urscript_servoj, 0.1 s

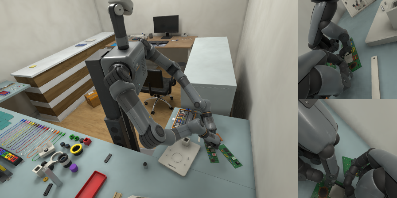R joints 37 41 -83 85 4 -48 92, 550 -120 16, 0 0 -100, 100 0 0, 0, tips 16 40 106, 24 51 108, 6 44 70, -13 40 63. L joints 42 26 -73 70 84 -23 -40, 537 -31 4, 5 -16 -99, -31 93 -17, 0, tips 35 -77 94, 29 -101 124, 6 -40 64, -13 -37 59. Torso joints 791. Base. Camera 386 -788 877, -24 78 -58, 97 20 -12
servoj([0.6412, 0.7170, -1.4442, 1.4892, 0.0676, -0.8355, 1.6062]) # right
rq_move(255) # right
set_thumb([0.016, 0.040, 0.106]) # right
set_index([0.024, 0.051, 0.108]) # right
set_middle([0.006, 0.044, 0.070]) # right
set_ring([-0.013, 0.040, 0.063]) # right
servoj([0.7292, 0.4507, -1.2755, 1.2229, 1.4659, -0.4062, -0.7054]) # left
rq_move(255) # left
set_thumb([0.035, -0.077, 0.094]) # left
set_index([0.029, -0.101, 0.124]) # left
set_middle([0.006, -0.040, 0.064]) # left
set_ring([-0.013, -0.037, 0.059]) # left
set_torso([0.791])
set_base([0.000, 0.000, 0.0000])

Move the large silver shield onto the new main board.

servoj([0.6423, 0.7152, -1.4445, 1.4853, 0.0703, -0.8333, 1.6047]) # right
rq_move(223) # right
set_thumb([0.016, 0.026, 0.107]) # right
set_index([0.025, 0.067, 0.109]) # right
set_middle([0.006, 0.044, 0.074]) # right
set_ring([-0.013, 0.040, 0.066]) # right
servoj([0.7349, 0.4405, -1.2862, 1.2039, 1.4506, -0.4108, -0.6897]) # left
set_ring([-0.013, -0.037, 0.060]) # left
